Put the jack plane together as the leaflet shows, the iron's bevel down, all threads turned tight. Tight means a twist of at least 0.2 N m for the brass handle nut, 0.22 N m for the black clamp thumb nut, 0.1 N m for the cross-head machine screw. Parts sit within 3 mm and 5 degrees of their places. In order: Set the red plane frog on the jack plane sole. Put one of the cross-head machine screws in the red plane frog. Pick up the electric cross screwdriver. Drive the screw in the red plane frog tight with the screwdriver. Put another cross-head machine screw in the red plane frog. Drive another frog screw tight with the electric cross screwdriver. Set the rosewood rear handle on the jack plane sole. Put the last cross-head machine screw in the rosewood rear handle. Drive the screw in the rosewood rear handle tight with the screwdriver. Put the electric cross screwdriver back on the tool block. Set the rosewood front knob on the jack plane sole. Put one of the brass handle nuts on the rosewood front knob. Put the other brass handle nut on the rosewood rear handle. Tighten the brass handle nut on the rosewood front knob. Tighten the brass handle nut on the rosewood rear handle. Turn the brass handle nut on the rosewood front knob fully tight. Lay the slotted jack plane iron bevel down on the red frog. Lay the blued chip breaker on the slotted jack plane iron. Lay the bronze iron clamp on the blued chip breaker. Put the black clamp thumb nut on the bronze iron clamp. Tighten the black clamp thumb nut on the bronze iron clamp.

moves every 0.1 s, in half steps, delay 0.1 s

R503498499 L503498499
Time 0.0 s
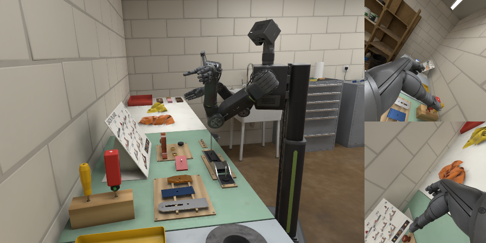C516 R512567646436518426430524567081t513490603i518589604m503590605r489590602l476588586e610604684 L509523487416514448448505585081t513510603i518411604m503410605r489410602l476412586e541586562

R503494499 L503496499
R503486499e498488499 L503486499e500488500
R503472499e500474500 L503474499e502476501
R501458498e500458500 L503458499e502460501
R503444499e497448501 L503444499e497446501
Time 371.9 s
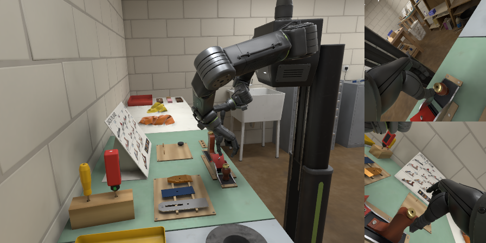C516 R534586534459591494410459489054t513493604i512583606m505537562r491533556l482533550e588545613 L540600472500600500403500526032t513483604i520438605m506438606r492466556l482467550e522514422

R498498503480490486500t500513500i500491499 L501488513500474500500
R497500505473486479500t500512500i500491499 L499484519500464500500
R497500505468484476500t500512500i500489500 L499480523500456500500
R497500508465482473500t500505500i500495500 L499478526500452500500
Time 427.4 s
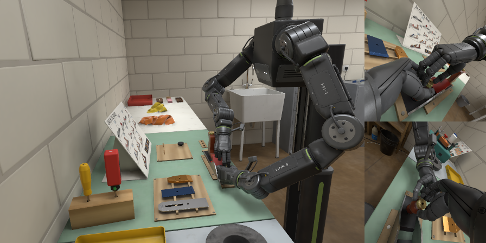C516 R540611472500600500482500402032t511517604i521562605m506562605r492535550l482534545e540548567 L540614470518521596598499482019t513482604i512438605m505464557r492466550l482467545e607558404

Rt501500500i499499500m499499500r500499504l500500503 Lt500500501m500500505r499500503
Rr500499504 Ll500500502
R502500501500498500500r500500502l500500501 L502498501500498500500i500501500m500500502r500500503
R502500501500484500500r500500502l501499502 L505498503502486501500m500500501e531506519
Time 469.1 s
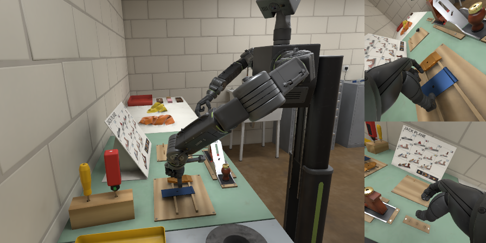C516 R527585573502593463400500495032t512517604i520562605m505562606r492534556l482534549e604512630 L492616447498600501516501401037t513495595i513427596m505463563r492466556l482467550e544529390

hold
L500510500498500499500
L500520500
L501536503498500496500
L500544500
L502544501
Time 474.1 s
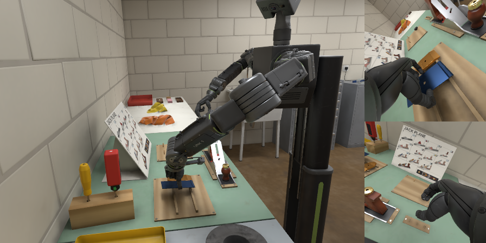C516 R527585573502593463400500495032t512517604i520562605m505562606r492534556l482534549e604512630 L493618448499600500514500401028t514488591i513432592m505463554r492464547l482465543e542529392

L526470525503524509500
L528470529502528511500
L530472530502528511500
L530470530502528511500e498484499
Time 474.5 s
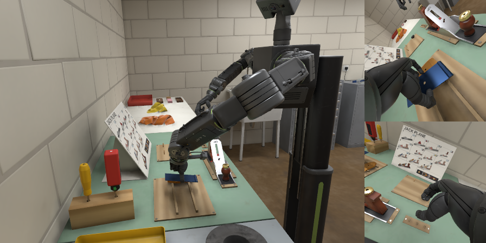C516 R527585573502593463400500495032t512517604i520562605m505562606r492534556l482534549e604512630 L497614453493600501501501400028t514488591i513432592m505463554r492464547l482465543e543527390

L530470530502528511500
L530470530504528512500
L530472530504528512500
L531472529504528512500
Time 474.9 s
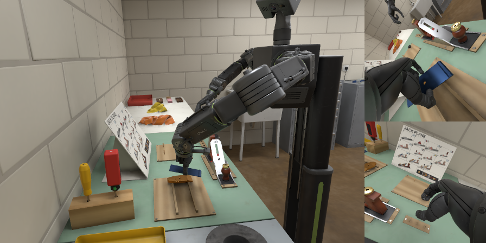C516 R527586573502593463400500495032t512517604i520562605m505562606r492534556l482534549e604512630 L501609458487599504485502401028t514488591i513432592m505463554r492464547l482465543e544525390

L528474526502526511500
L525476524502522508500
L519482518501518506500
L514486512502512504500
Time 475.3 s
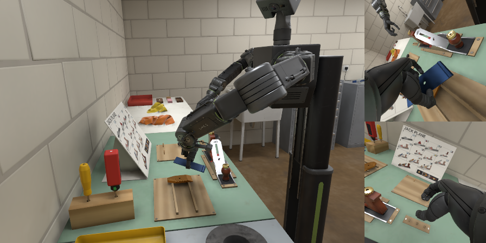C516 R527585573502593463400500495032t512517604i520562605m505562606r492534556l482534549e604512630 L505605462483598507472502404028t514488591i513432592m505463554r492464547l482465543e544524389

L510492507501508503500
hold
hold
hold
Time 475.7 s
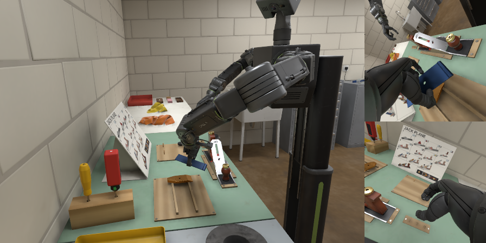C516 R527585573502593463400500495032t512517604i520562605m505562606r492534556l482534549e604512630 L505605463482598508469501405028t514488591i513432592m505463554r492464547l482465543e544524389

hold
hold
Lt498495499m500499499
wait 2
L505496503502502501500
L510494507503506502500
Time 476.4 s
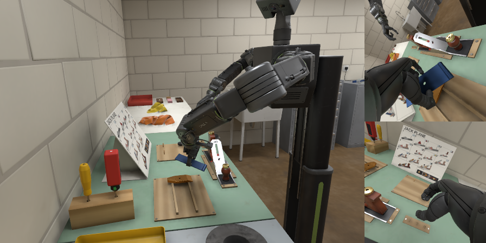C516 R527585573502593463400500495032t512517604i520562605m505562606r492534556l482534549e604512630 L505605463482598508469501405029t512489592i513433592m505462553r492464547l482465543e544524389

L517488514504514505500
L524484521507522507500
L530480528509528508500
L530478530510530510500e496496502
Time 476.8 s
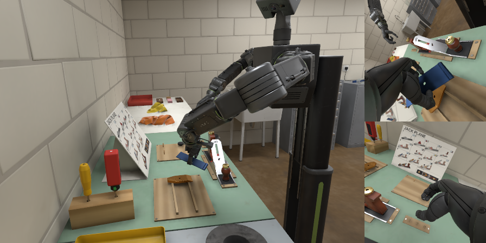C516 R527585573502593463400500495032t512517604i520562605m505562606r492534556l482534549e604512630 L508603465480597512461503408029t512489592i513433592m505462553r492464547l482465543e544524389

L532476532509532511500e495498504
L533476533509532511500t501493498e495498504
L533476533510532510500e493502507
L534478531510532510500e493502507
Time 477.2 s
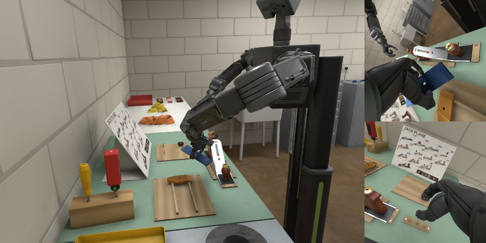C516 R527585573502593463400500494032t512517604i520562605m505562606r492534556l482534549e604512630 L512599471477595520446505416029t513489592i513433592m505462553r492464547l482465543e544524390

L533478533510532510500e493506507
L533476533509532511500e492506509
L533478533510532510500e489502509
L533480533510532510500e488502511
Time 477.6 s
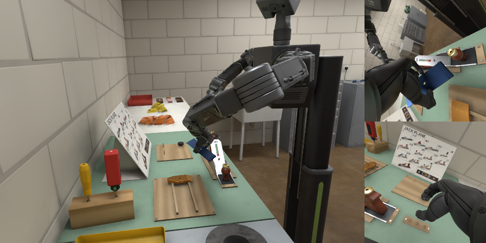C516 R527586573502593463400500495032t512517604i520562605m505562606r492534556l482534549e604512630 L517596476476593529432505427029t514489591i513433592m505462553r492464547l482465543e542524391

L532484532510532510500
L532490532512532508500
L532498532513532506500
L532506532512532504500
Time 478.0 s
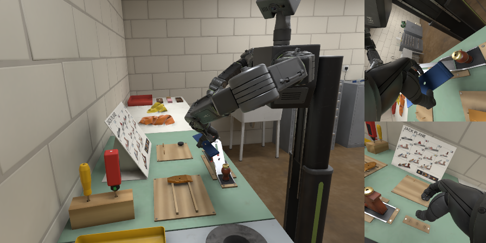C516 R527585573502593463400500495032t512517604i520562605m505562606r492534556l482534549e604512630 L522594482477589539420505441029t514489591i513433592m505462553r492464547l482465543e540526393

L532510532514532505500
L532514532514532505500
L532516532514532505500
L532516532514532505500
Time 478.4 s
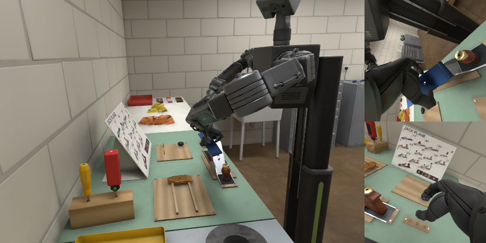C516 R527586573502593463400500495032t512517604i520562605m505562606r492534556l482534549e604512630 L527595488483586549410507456029t514489591i513433592m505462553r492464547l482465543e537530396

L532518532512532504500
L531516533514532505500
L530518530512532504500e479524534
L528518529512530504500e481526535
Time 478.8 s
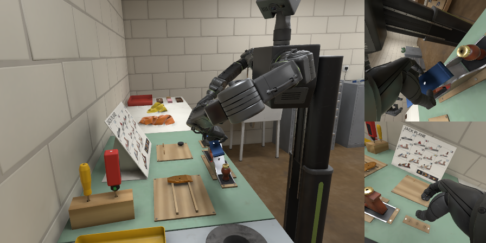C516 R527586573502593463400500495032t512517604i520562605m505562606r492534556l482534549e604512630 L532598493491582557404508474029t514489591i513433592m505462553r492464547l482465543e534535401

L525522524511524502500e483522532
L519526518509518501500
L512530511
L507530505503506502500
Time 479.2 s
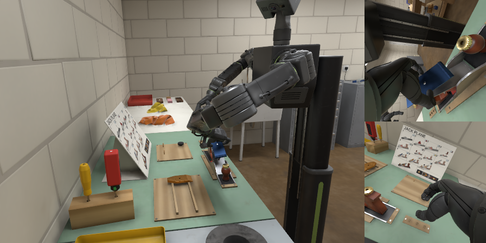C516 R527586573502593463400500495032t512517604i520562605m505562606r492534556l482534549e604512630 L536602498498578562401508487029t514489591i513433592m505462553r492464547l482465543e532539406

L504526501
L504518498
L502510497500500500500
hold
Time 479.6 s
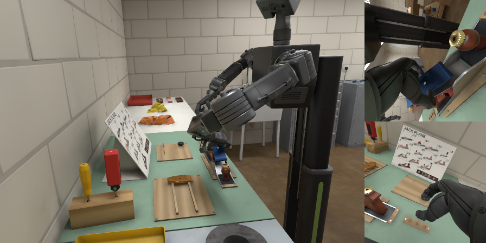C516 R527586573502593463400500495032t512517604i520562605m505562606r492534556l482534549e604512630 L536606498498578563401507489029t514489591i513433592m505462553r492464547l482465543e532541407

hold
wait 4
L503502499
L504506498497500501500
L504512498
